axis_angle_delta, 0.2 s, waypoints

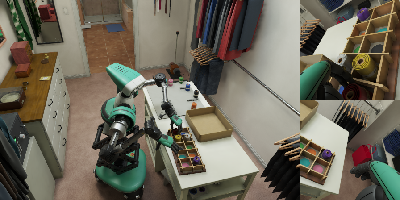R 378 -491 284, 0 0 -100, 100 0 0, 96, tips 15 -12 123, 21 106 124, 4 106 125, -13 107 122, -28 104 102. L 478 -127 78, 3 0 -100, -82 57 -2, 35, tips 15 -20 124, 24 -70 125, 6 -70 126, -10 -41 65, -22 -39 58. Base. Camera 292 -1344 1293, -1 80 -60, 100 2 0

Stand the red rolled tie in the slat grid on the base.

right position: 0.0 0.0 0.0
left position: 0.0 0.0 0.0; gripper: 4.1; thumb: 0.0 0.4 0.0; index: 0.0 -0.6 0.0; middle: 0.0 -0.6 0.0; ring: 0.0 0.0 0.0; little: 0.0 0.0 0.1
base: 0.0 0.0 0.0
